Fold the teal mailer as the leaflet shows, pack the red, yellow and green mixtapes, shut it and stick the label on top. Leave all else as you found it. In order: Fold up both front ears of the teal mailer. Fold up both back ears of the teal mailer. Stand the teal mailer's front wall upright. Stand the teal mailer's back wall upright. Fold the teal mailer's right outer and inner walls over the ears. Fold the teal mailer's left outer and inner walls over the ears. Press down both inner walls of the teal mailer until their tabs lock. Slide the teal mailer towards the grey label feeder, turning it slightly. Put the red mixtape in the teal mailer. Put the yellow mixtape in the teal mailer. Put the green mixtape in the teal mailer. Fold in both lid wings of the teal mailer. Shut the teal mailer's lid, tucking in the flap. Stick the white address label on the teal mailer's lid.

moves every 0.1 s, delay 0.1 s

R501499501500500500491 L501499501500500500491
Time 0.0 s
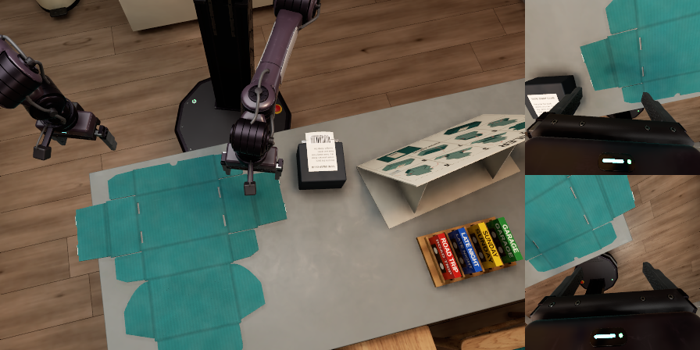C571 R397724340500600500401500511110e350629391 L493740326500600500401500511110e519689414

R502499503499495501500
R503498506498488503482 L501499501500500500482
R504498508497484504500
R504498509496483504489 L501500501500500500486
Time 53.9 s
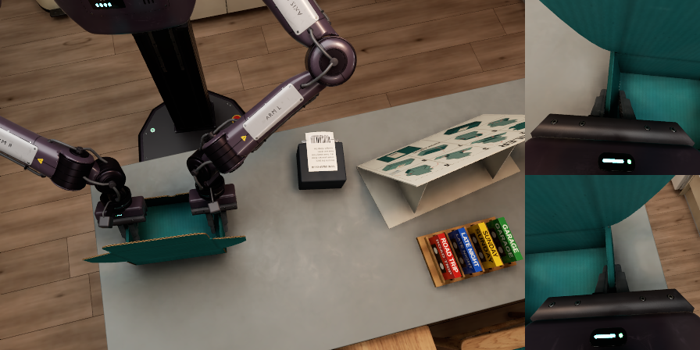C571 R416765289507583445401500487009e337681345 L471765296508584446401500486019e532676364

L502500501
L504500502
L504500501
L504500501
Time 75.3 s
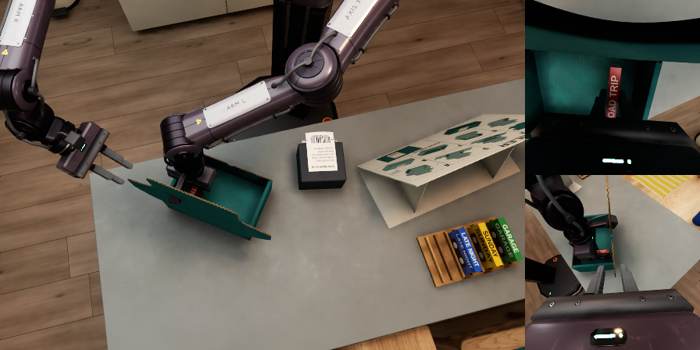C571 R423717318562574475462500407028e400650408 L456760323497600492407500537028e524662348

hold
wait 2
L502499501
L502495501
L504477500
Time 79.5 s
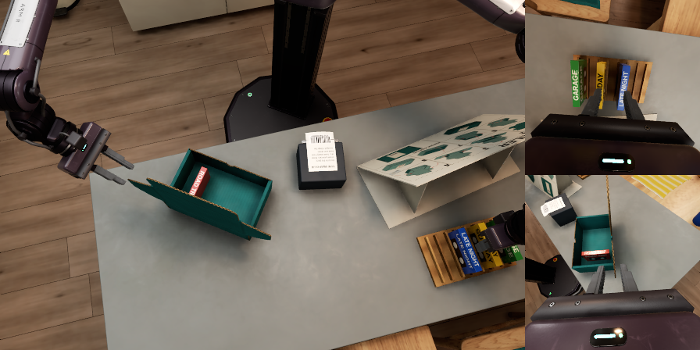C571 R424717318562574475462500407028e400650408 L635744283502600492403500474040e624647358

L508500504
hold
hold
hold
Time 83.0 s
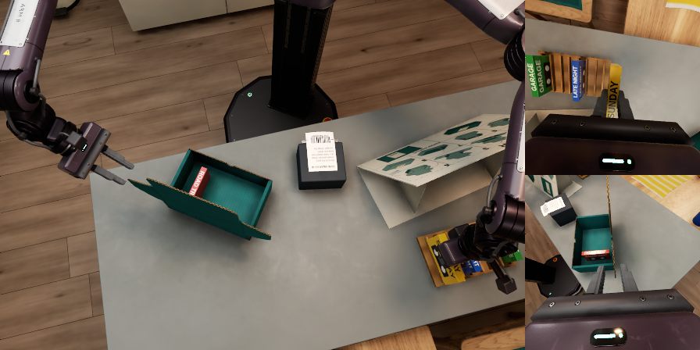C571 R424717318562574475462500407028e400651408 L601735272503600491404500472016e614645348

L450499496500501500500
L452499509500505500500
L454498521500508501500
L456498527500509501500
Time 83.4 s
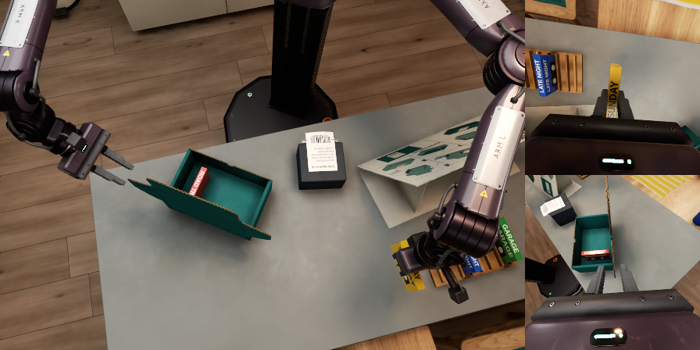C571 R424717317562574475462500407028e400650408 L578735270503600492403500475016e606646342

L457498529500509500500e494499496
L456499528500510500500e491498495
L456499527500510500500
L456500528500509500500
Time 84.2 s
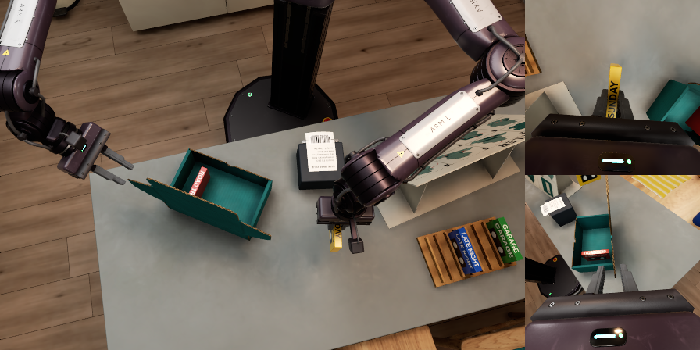C571 R424717318562574475462500407028e400650408 L539735294500600491400500504016e599647339

L453498519500507500500
L452499518500506500500
L452500517500506500500
L451500517500506500500e455499492
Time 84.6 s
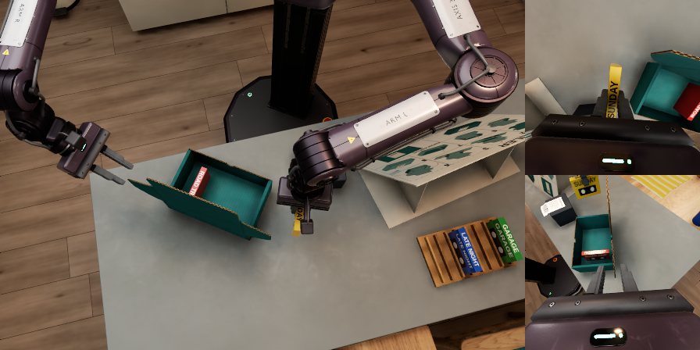C571 R423717318562574475462500407028e400651408 L518735303499600491401500515016e586648334

L452499517500506500500e452492494
L452498516499506501500e453493497
L453499516499506501500e455499501
L453499516500506501500
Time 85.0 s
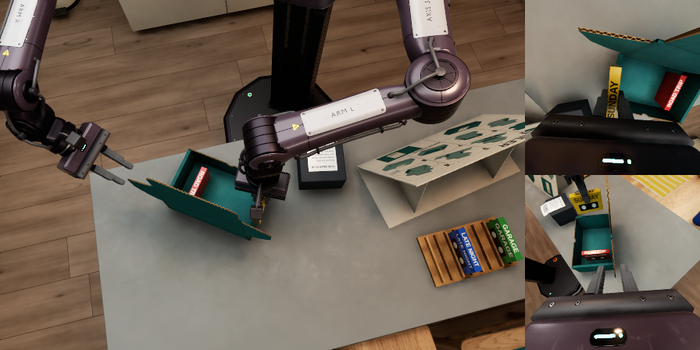C571 R423717318562574475462500407028e400651408 L496735310498600491403500524016e566646331

L453500516500506500500
L453502516500506500500
L456507515500506501500
L471523511500504501500
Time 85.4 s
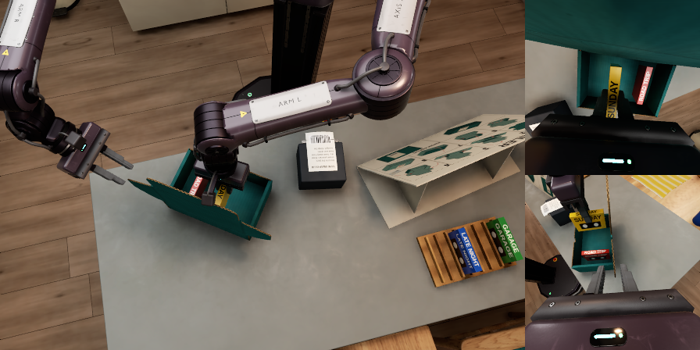C571 R423717318562574475462500407028e400650408 L474735316497600492406500533016e546647335

L487539505499502500500
L498544502
L502539500
L503529500500500501500
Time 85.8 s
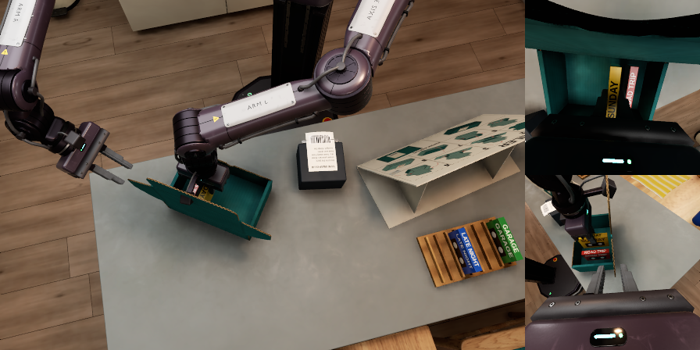C571 R423717318562574475462500407028e400650408 L465750319497600492407501537016e535655340

L502519501500500500512
L502509501
hold
L502499501
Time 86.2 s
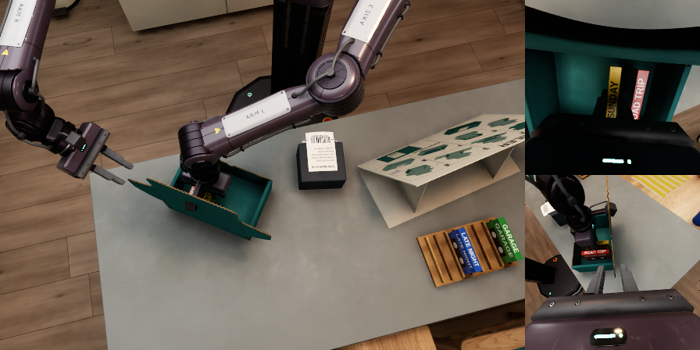C571 R423717318562574475462500407028e400650408 L465760319497600492407501537016e533661342

hold
hold
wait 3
L502499501
L504499500
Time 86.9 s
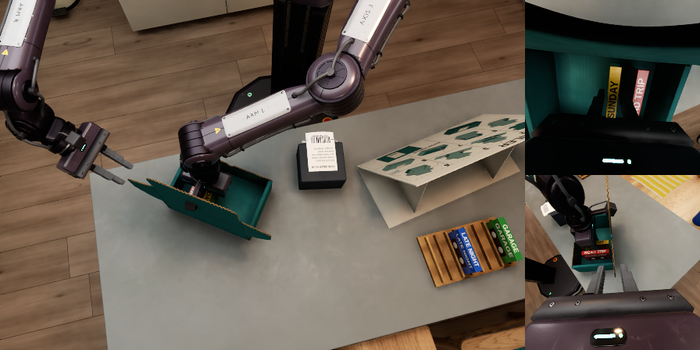C571 R423717318562574475462500407028e400650408 L465760319497600492407500537028e533661342

hold
hold
hold
L504477501
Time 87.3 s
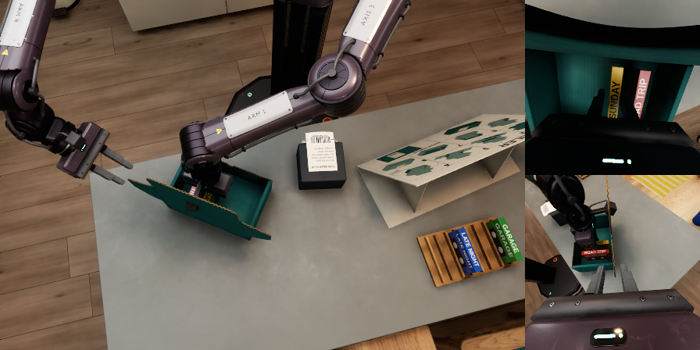C571 R423717318562574475462500407028e400650408 L466760319497600492407500537028e533661342

L510457499500499501500
L526461493500497501500e528478482
L542476489500495500500
L550484485500494499500
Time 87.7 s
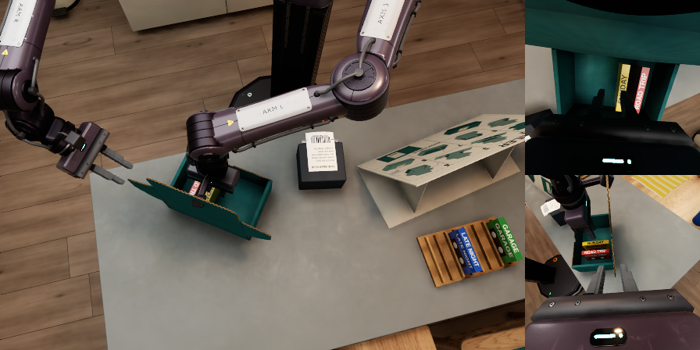C571 R423717318562574475462500407028e400650408 L473746317497600491406500534028e542654336

L551489484500494500500
L552491485501494500500
L551490486501494500500e541493497
L551490486500493500500e541491500
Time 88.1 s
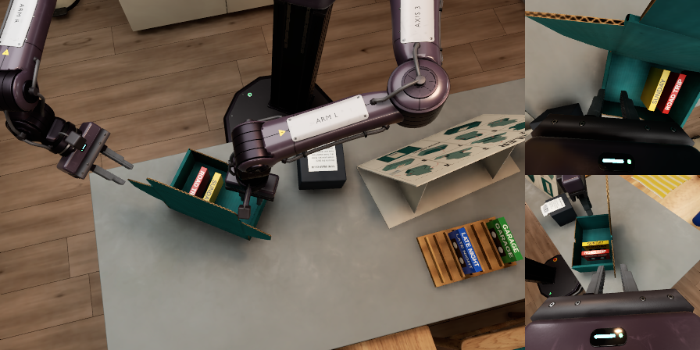C571 R423717318562574475462500407028e400651408 L495741310497600491403500525028e563651332

L551491485500493500504
L551492485500494499500
L551491485500494499500
L551492484500494500500
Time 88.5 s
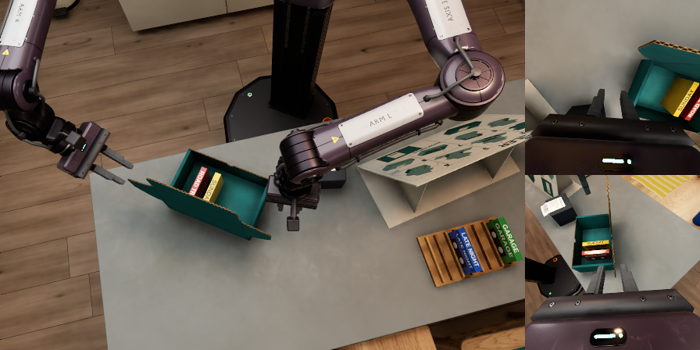C571 R423717318562574475462500407028e400650408 L518737303499600491401500515028e583647333

L550493482500493500500e529494509
L548495480500492500500e524493509
L547496476500491500500
L546498475500490500500
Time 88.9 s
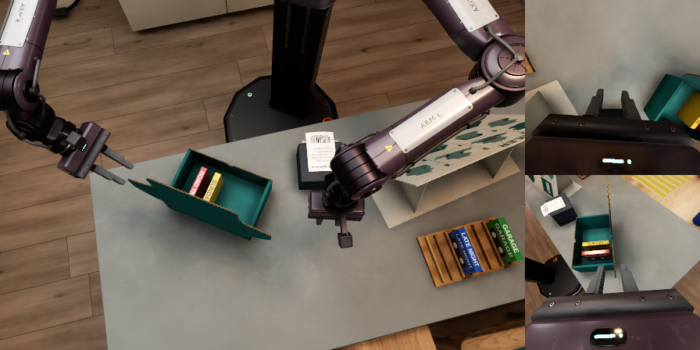C571 R424717318562574475462500407028e400651408 L540735294499600491400500504032e598645338

L545499474500490500508
L545500473500490500500
L546499473500490499500
L545499474500490499500e498499499
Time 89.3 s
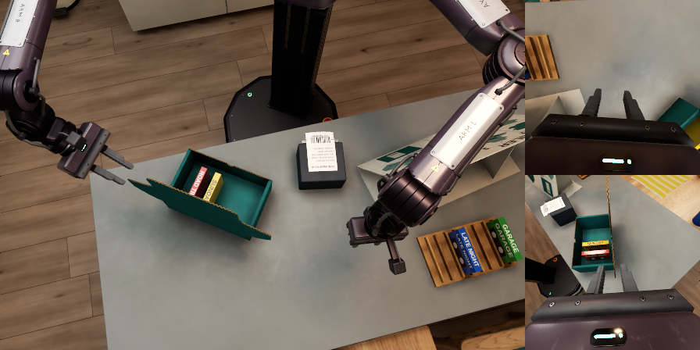C571 R424717318562574475462500407028e400651408 L560735281501600492401500488040e605645342

L545499475499490500500e498498499
L546500478499491500500e497499498
L549501484500493500500
L550502495499496500500
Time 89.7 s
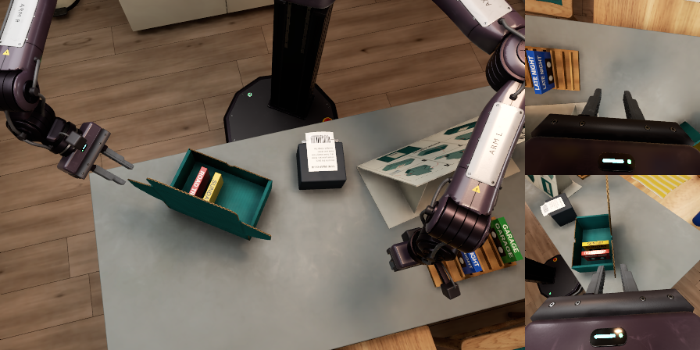C571 R424717318562574475462500407028e400650408 L581735271502600492403500474040e606644342

L551504506499498499500
L551505513
L550506516
L549506517500501500500
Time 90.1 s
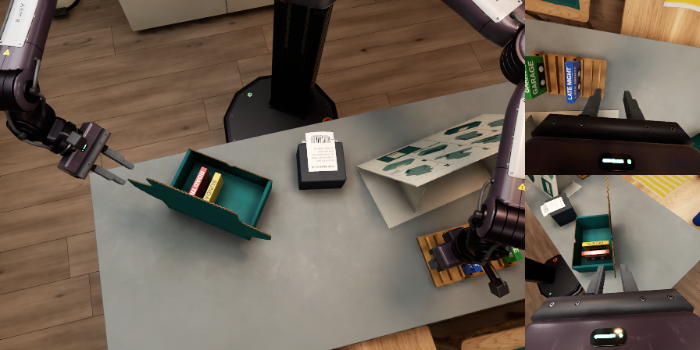C571 R424717318562574475462500407028e400650408 L604738273502600491404500472040e614645348

L549506517
L549506516
L549506516
L549506517500501500500
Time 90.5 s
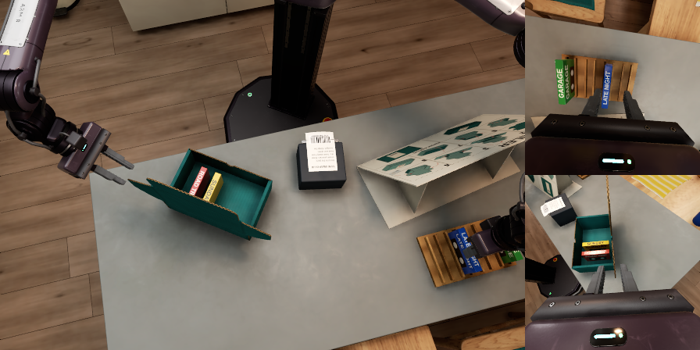C571 R424717318562574475462500407028e400650408 L626741280502600492404500472040e621646355

L550505517
L549505517
L545505515
L527502509500501499500
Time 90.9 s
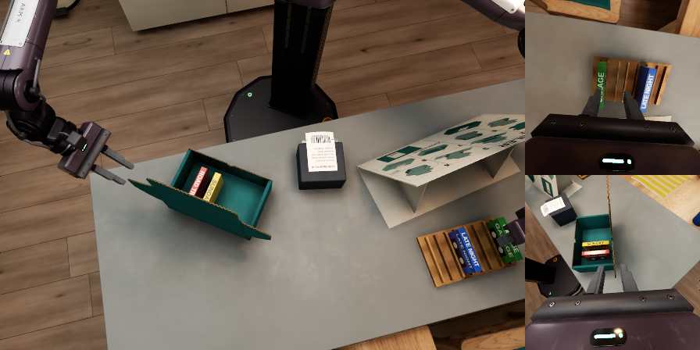C571 R424717318562574475462500407028e400650408 L648744287502600492404499473040e625647359

L508500504
hold
hold
hold
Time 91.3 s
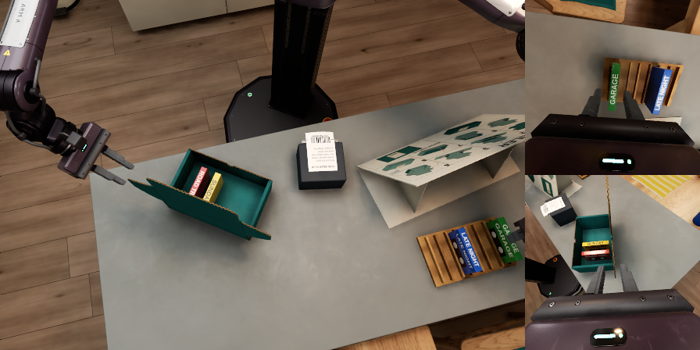C571 R424717318562574475462500407028e400650408 L653745288502600492403500474040e624648358

hold
L498498502
L496498502
hold
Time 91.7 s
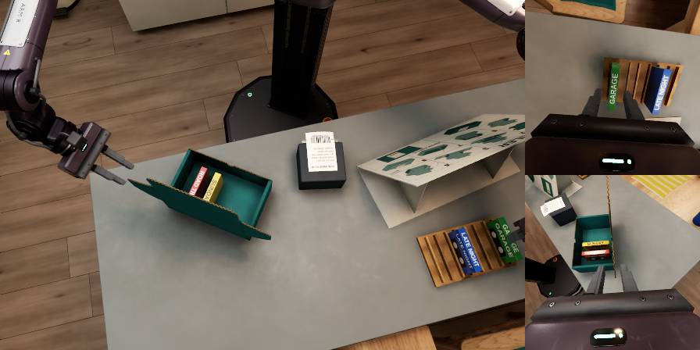C571 R424717318562574475462500407028e400650408 L653745288502600492403500474040e625648359

hold
L499501503
L500514502
L500527501e487511487
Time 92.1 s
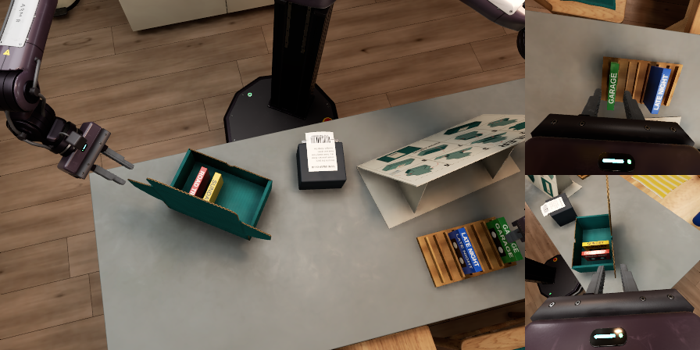C571 R424717318562574475462500407028e400650408 L652746288502600492403500474040e625648359

L499530501
L499524501
L499514503
hold
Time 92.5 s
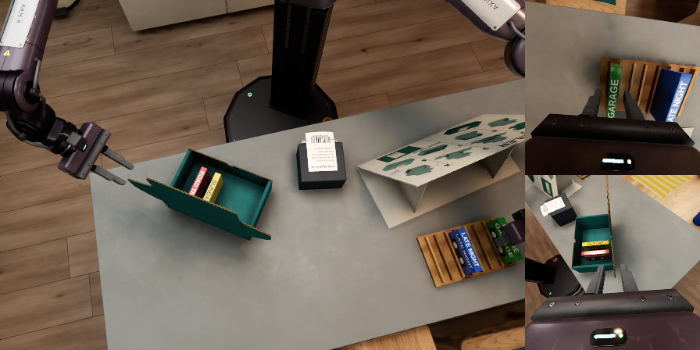C571 R424717317562574475462500407028e400650408 L652758288502600492403500474040e620654355

hold
L499498502499500500469
hold
hold
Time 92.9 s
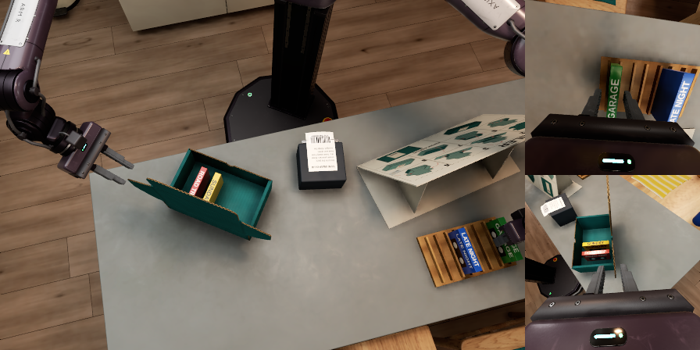C571 R424717318562574475462500407028e400650408 L652759288502600491403500474040e620654355

hold
hold
hold
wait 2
L499476502
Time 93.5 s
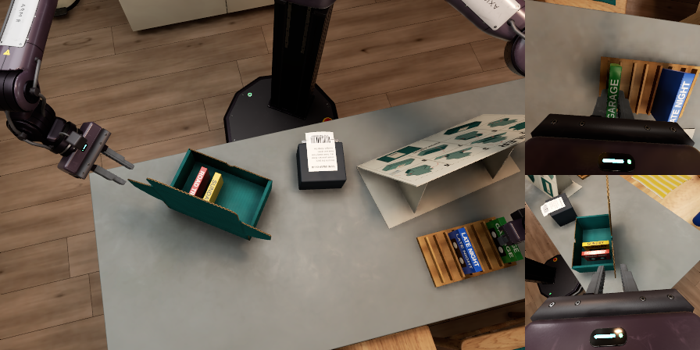C571 R424717318562574475462500407028e400650408 L652759288502600491403500474016e621654355

L499453501
L495446501
L487452499
L471469494501499500500
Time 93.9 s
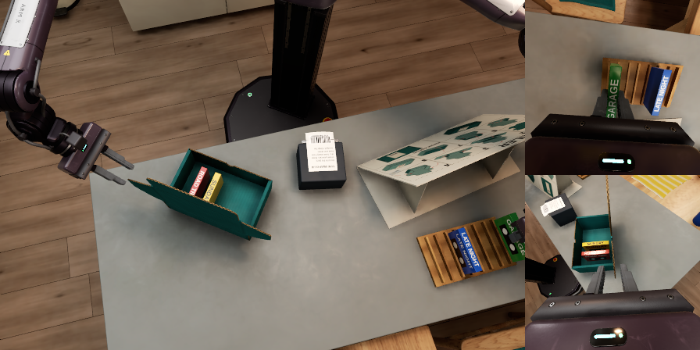C571 R424717318562574475462500407028e400650408 L652743288502600491403500474016e626647360

L456487488
L449496485
L449498486
L450498488499499501500e487497485
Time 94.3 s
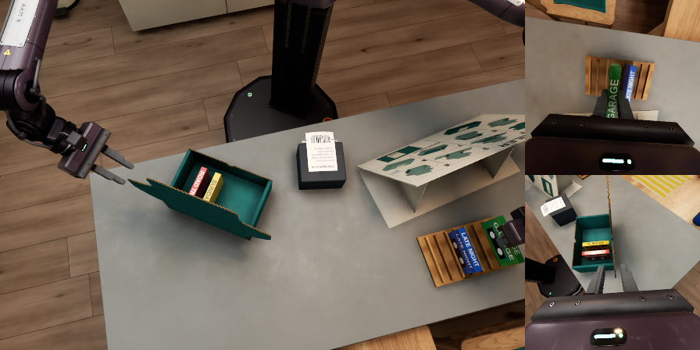C571 R424717318562574475462500407028e400650408 L635735282503600492404500473016e625644359

L450498488e484497483
L449499488
L449498487500499500500
L450497486
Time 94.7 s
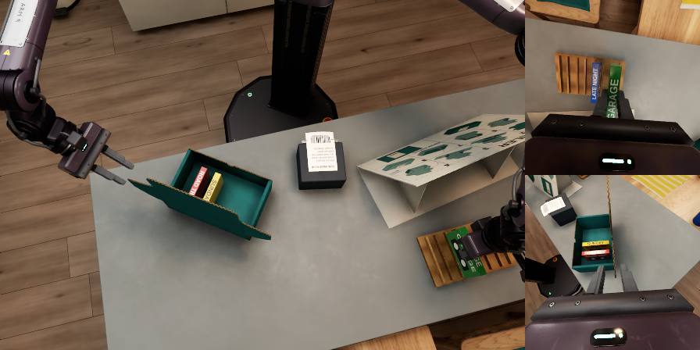C571 R424717318562574475462500407028e400650408 L613735276502600491404500472016e619644353

L450498487
L450499490
L450498495500501500500e472499481
L451498508500505500500
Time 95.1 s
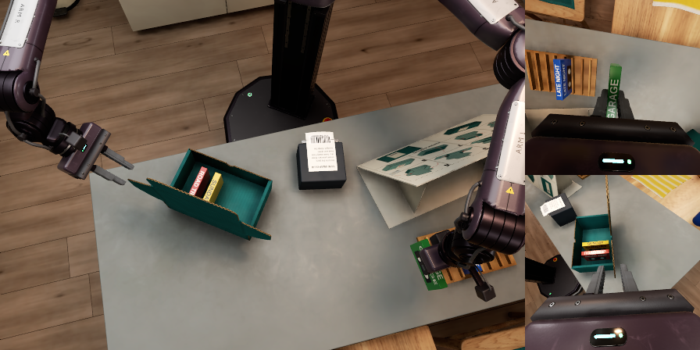C571 R424717318562574475462500407028e400650408 L590735270502600492404500471016e609645344

L452497519499508500500
L455498527500509500500
L457499529500509501500
L456500529500509501500
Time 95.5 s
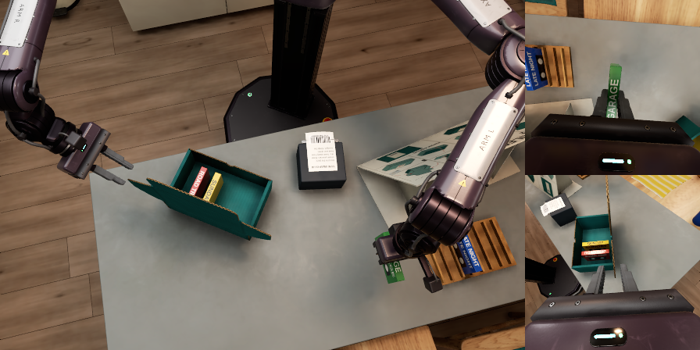C571 R424717318562574475462500407028e400650408 L569735276502600491402500481016e606644342

L455499528500510500500e487499492
L455499528500510500500e483499490
L455499528500510500500e480500489
L456499528501510500500
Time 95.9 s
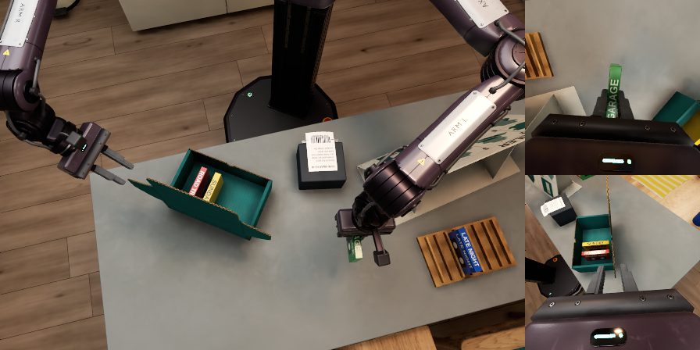C571 R424717318562574475462500407028e400650408 L549735288500600491400500496016e603644340

L455498527500509501500
L453499524500508501500
L452500520500508500500
L451499517500508500500e457501487
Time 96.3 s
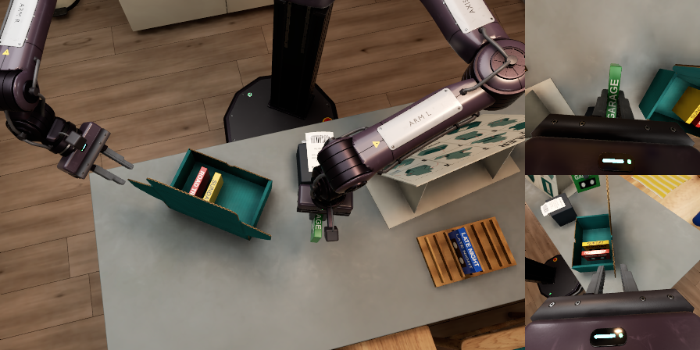C571 R424717318562574475462500407028e400650408 L528735299499600491401500510016e593645336

L450499516500507500500e457499490
L451499516500507500500
L452499516500507500500
L451499516500507501500
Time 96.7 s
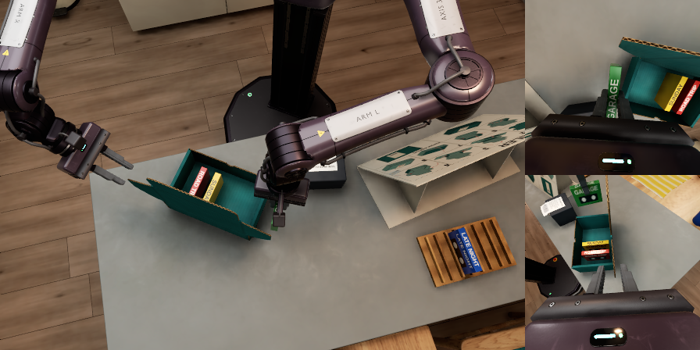C571 R423717318562574475462500407028e400650408 L506735306498600491402500522016e575646332

L451500516500507501500
L452501516500507500500e450501505
L455506515500507500500e451502508
L469522510499505501500
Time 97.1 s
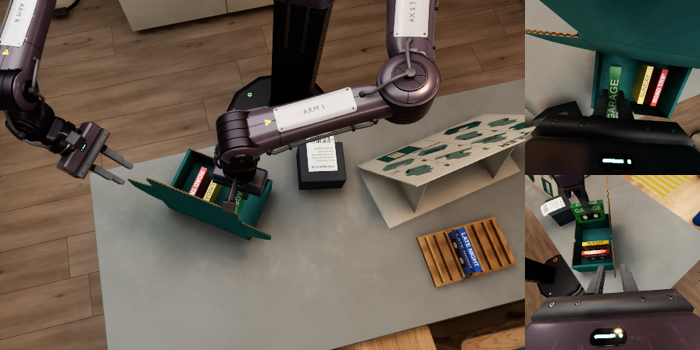C571 R423717318562574475462500407028e400650408 L484736313497600492405500532016e555647332

L486539506499503501500
L497544502
L502540500
L503530500
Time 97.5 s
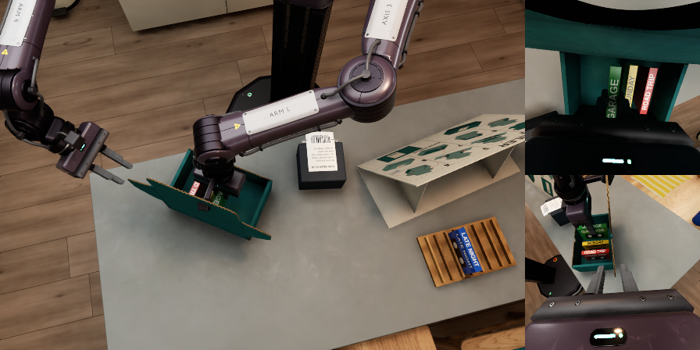C571 R423717318562574475462500407028e400651408 L474750316497600492407500538016e544655336

L502520501500500500512
L501509502
hold
hold
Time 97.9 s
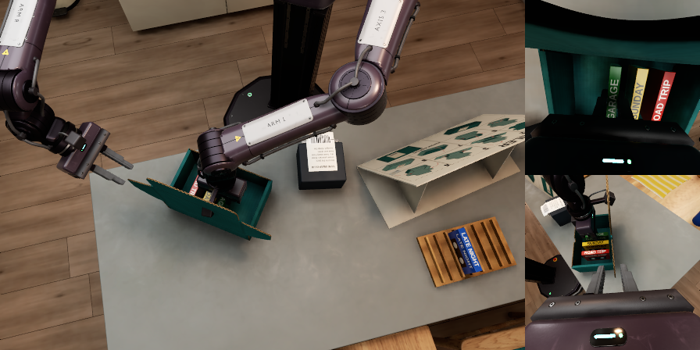C571 R423717318562574475462500407028e400651409 L474760316497600492407500537016e542660338

hold
L502499500
hold
hold
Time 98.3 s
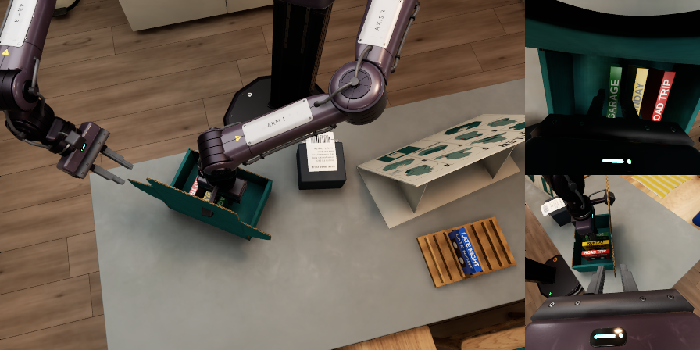C571 R423717318562574475462500407028e400651408 L474760315497600492407500537028e542660338

hold
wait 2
L503499500
L504499500
hold
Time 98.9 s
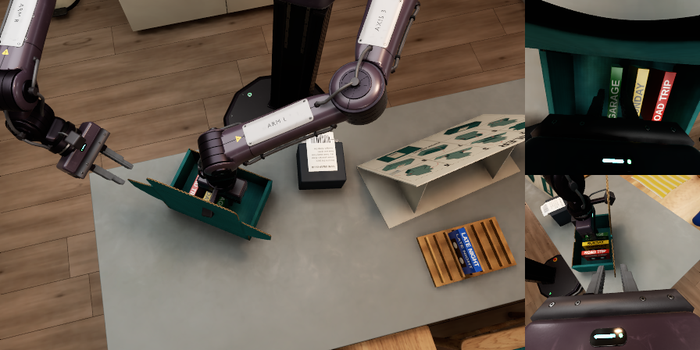C571 R423717318562574475462500407028e400651408 L474760315497600492407500537028e542660338

hold
L503478500499501501500e504487496
L505458499499503502500e513476491
L509460496499509504500e523478490
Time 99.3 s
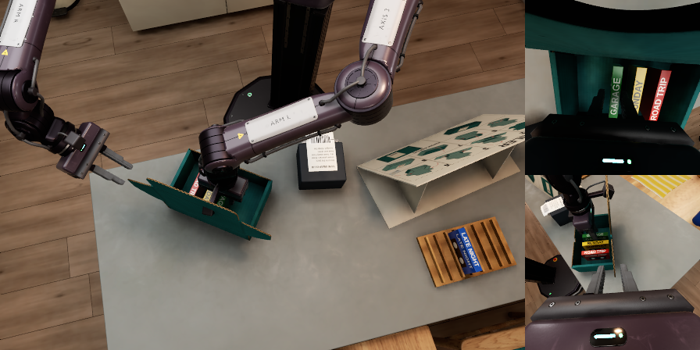C571 R423717318562574475462500407028e400650408 L475754315496599491408499539028e544658336

L514472494498514505500e529484491
L515480491497516507500e532489493
L515486491497516507500e531490495
L515489492497516507500e530492497
